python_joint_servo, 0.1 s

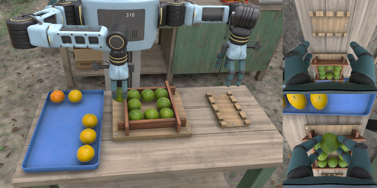R joints 100 23 -90 106 -80 92 82, 398 -20 146, 0 -1 -100, -100 -1 0, 36, tips 19 -26 131, 19 26 131, -19 26 131, -19 -26 130. L joints 98 86 -78 115 -81 108 31, 380 389 200, 0 0 -100, 100 1 0, 100, tips 19 58 131, 19 -58 131, -19 -58 131, -19 58 131. Torso joints 643. Base. Camera 1055 -17 692, -76 9 -65, 10 99 3
right.servo_j([1.740, 0.401, -1.571, 1.844, -1.402, 1.601, 1.437])
right.gripper.move(0.036)
right.move_thumb(0.019, -0.026, 0.131)
right.move_index(0.019, 0.026, 0.131)
right.move_middle(-0.019, 0.026, 0.131)
right.move_ring(-0.019, -0.026, 0.130)
left.servo_j([1.717, 1.504, -1.364, 2.005, -1.410, 1.888, 0.532])
left.gripper.move(0.100)
left.move_thumb(0.019, 0.058, 0.131)
left.move_index(0.019, -0.058, 0.131)
left.move_middle(-0.019, -0.058, 0.131)
left.move_ring(-0.019, 0.058, 0.131)
torso.move(0.643)
base.move(0.000, 0.000, 0.000)

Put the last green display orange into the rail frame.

right.servo_j([1.743, 0.153, -1.561, 1.669, -1.398, 1.589, 1.511])
right.gripper.move(0.021)
right.move_thumb(0.019, -0.019, 0.129)
right.move_index(0.019, 0.014, 0.127)
right.move_middle(-0.019, 0.014, 0.127)
right.move_ring(-0.019, -0.014, 0.127)
left.servo_j([1.717, 1.505, -1.364, 2.005, -1.409, 1.887, 0.533])
left.gripper.move(0.099)
left.move_thumb(0.019, 0.057, 0.131)
